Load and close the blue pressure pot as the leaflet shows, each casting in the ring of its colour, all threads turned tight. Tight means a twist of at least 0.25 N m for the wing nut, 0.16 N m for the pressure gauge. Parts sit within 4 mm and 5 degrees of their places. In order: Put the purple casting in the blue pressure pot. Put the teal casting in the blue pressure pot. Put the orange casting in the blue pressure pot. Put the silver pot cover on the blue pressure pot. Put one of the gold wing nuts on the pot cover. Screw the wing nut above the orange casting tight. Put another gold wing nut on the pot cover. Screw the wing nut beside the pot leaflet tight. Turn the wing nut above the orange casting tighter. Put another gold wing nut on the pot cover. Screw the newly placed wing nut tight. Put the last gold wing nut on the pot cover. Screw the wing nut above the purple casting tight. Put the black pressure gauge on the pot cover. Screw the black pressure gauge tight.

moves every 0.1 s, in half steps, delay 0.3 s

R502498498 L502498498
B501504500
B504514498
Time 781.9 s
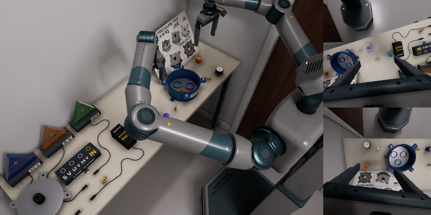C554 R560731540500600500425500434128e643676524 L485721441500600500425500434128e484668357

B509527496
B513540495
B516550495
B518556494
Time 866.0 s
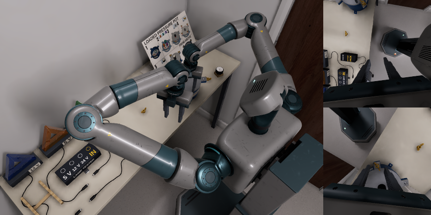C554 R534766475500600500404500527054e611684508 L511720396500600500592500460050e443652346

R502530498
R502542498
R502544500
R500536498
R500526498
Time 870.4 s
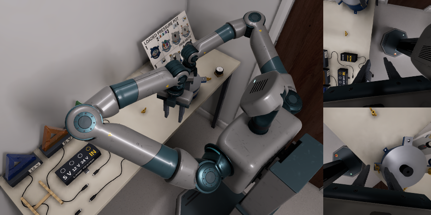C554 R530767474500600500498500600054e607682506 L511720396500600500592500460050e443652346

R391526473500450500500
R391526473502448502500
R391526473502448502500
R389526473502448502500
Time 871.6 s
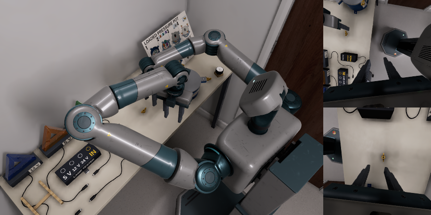C554 R479778463501600500427501568054e559696487 L511720396500600500592500460050e443652346

R486542496
R496528499
R500516500500500502500
hold
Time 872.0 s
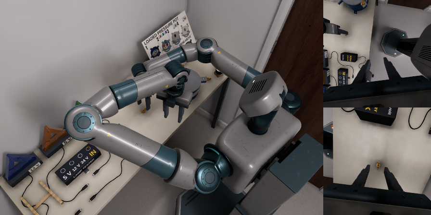C554 R472786461501600500421501561054e553702482 L511720396500600500592500460050e443652346

hold
hold
hold
R502516502500502500490
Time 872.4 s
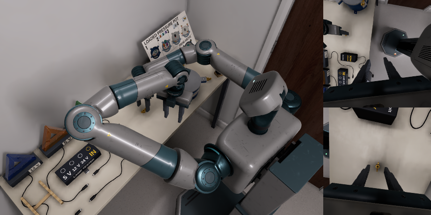C554 R472788461500600500421500561054e553704482 L511720396500600500592500460050e443652346

R501532504
R502546502
R502546502
R504540501
R504528501
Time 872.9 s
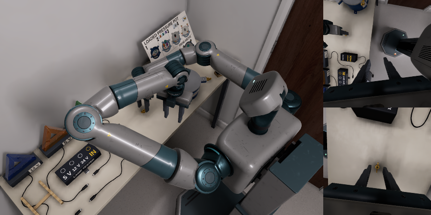C554 R472792462500600500422500562044e553706482 L511720396500600500592500460050e443652346

hold
R502506498
hold
hold
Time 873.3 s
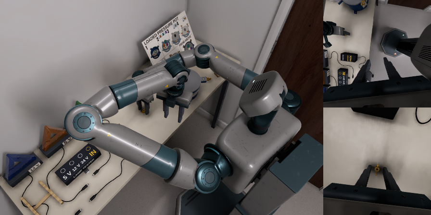C554 R472798462500600500422500562044e552709482 L511720396500600500592500460050e443652346

hold
R504498501500500500460
R504498501500500500460
R504498501500500500460
R502498500500500502483
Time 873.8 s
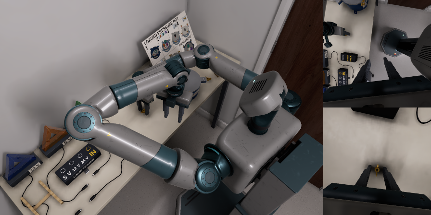C554 R472798462500600500422500562044e552710482 L511720396500600500592500460050e443652346

R502494500
R504476501e500482500 Le498504502
R507452505500498500500
R521428523500488500500
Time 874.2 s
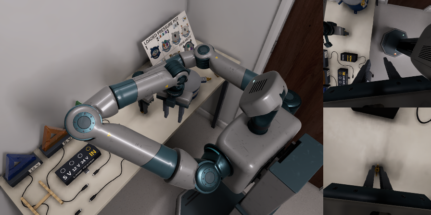C554 R472798462500600500422500562017e553710482 L511720396500600500592500460050e443652346

R538416544500476500500
R556414569500466500500
R568416587500460500500
R574420596500456498500
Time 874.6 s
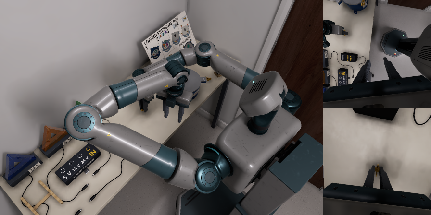C554 R473791464500600500420500560017e555703484 L511720396500600500592500460050e443652346

R576422601500454498500
R578426599500454498500
R576428597500456500500
R571434590500460500500
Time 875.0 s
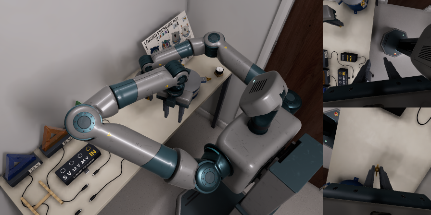C554 R483778477499600500409499541017e568696493 L511720396500600500592500460050e443652346

R564442583500464500500
R554462571500474498500
R546482558500482498500
R534510542
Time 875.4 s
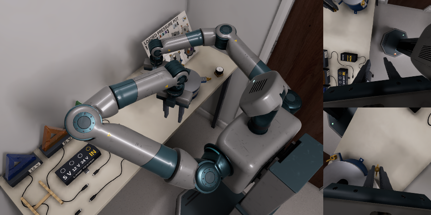C554 R494767492499600500402499518017e581692500 L511720396500600500592500460050e443652346

R522528526500494500500
R512536514
R505532505
R504520501
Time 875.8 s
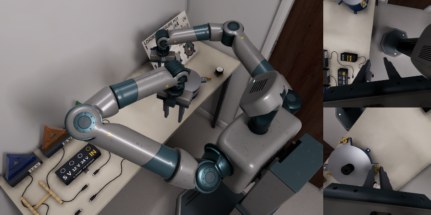C554 R501765501500600500400500508017e586692502 L511720396500600500592500460050e443652346

hold
R502502498
hold
hold
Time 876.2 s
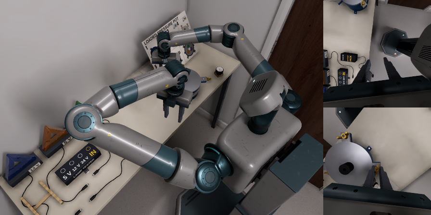C554 R502770502500600500400500507017e587695503 L511720397500600500592500460050e443652346

hold
R502504498
R502508498
R502512498
R502514498
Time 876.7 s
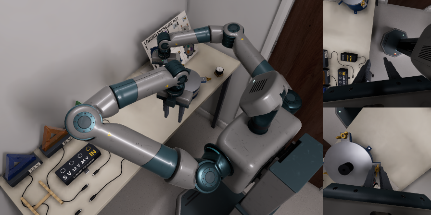C554 R502771502500600500400500507017e587695503 L511720396500600500592500460050e443652346

R502512498
R500510498
R502506498e494498497
Re496496497
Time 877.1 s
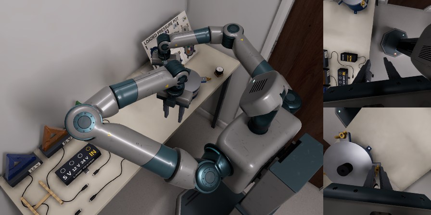C554 R502773502500600500400500507017e587696503 L511720396500600500592500460050e443652346

hold
R502498498
hold
hold
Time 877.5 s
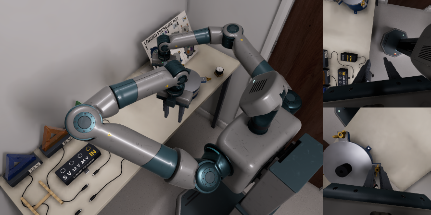C554 R502774502500600500400500507017e587696503 L511720396500600500592500460050e443652346

R502498498500500500533
hold
hold
hold
R508500511
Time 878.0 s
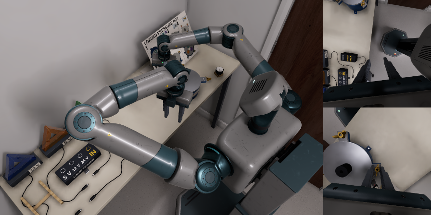C554 R502774502500600500400500507050e587696503 L511720396500600500592500460050e443652346

R521502532
R538504542
R551502536
R558500519
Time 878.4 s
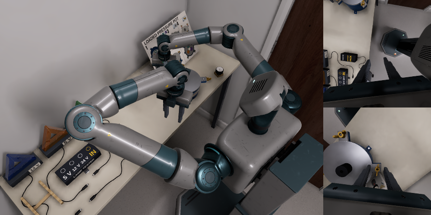C554 R502774504500600500400500507050e587696503 L511720396500600500592500460050e443652346

R559498501
R549498469
R531498428
R504498410
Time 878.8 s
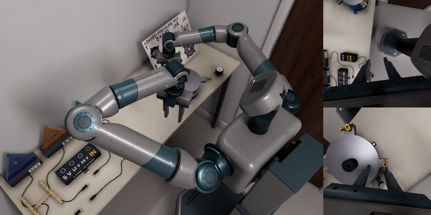C554 R510775508500600500400500507051e595696506 L511720397500600500592500460050e443652346

R475498423
R457496453
R445498488500500500500
R454498525
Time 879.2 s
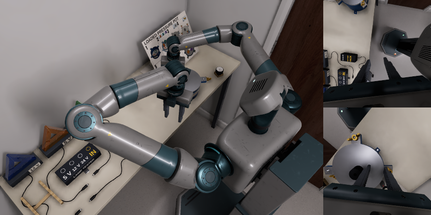C554 R513775498500600500400500508050e597695506 L511720397500600500592500460050e443652346

R471498568
R499498587
R529498577
R548500546
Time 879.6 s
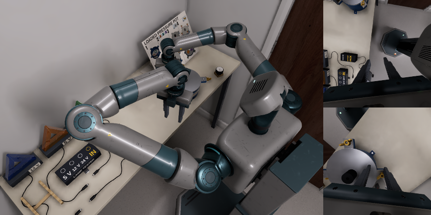C554 R505775499500600499400500507049e590696504 L511720396500600500592500460050e443652346

R559498511
R551498471e541486510
R533496428e517488505
R504498410e488492496
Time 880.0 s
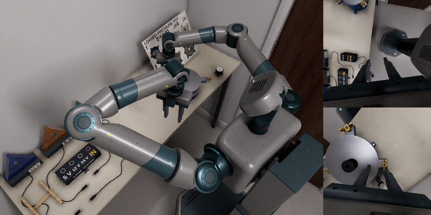C554 R510775508499600500400499507051e595697506 L511720397500600500592500460050e443652346

R475498423e461496488
R457498453
R445496488
R454496525
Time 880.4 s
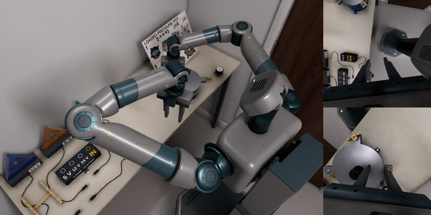C554 R513775498500600500400500508050e597695506 L511720397500600500592500460050e443652346

R469498568
R499498587
R528498579
R550500546
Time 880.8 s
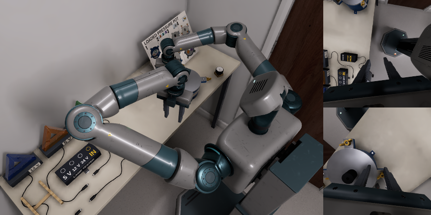C554 R505775499500600500400500507050e590696504 L511720396500600500592500460050e443653346

R559498511
R551496471
R531496428
R504498410
